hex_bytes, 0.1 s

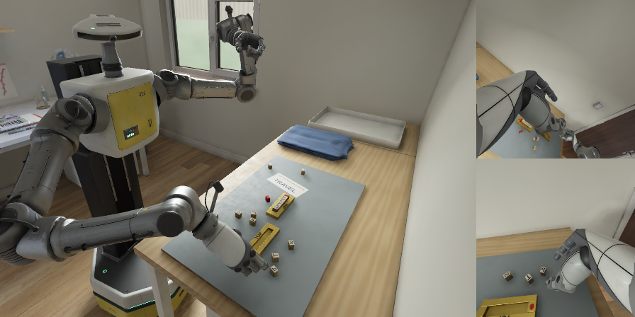R 57 527 434, 52 78 35, 56 1 -83, 26, tips 14 21 134, 16 80 135, 7 47 80, -11 43 71. L 40 112 925, -14 24 -96, -99 -13 11, 27, tips 14 -21 134, 16 -80 135, 7 -47 80, -11 -44 71. Base. Camera 622, 1 50 87, 100 -2 0

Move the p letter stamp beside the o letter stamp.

7F583388381D7C07DBBF6800800800800800800800800800800800800800800800800800800BD8800800800800800800800800800800800800800800800
